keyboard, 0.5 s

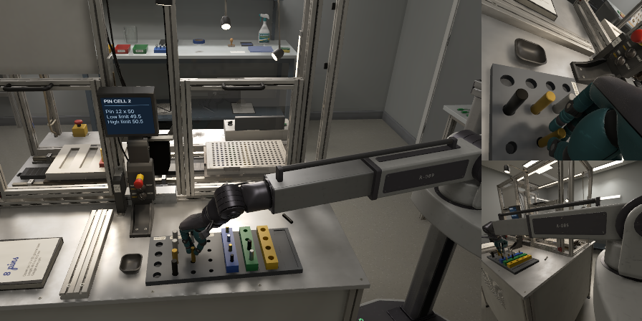R -118 760 841, 0 100 0, -84 0 54, 4, tips 15 37 122, 24 57 122, 6 56 123, -8 29 70, -17 30 62. Base. Camera 1718, 1 49 87, 100 -2 0

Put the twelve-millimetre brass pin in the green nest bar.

> d78 r47 w36 x4 thumb 0 2 -1 index 0 -2 0 middle 0 -2 -1 ring 0 0 -2 little -1 1 -3
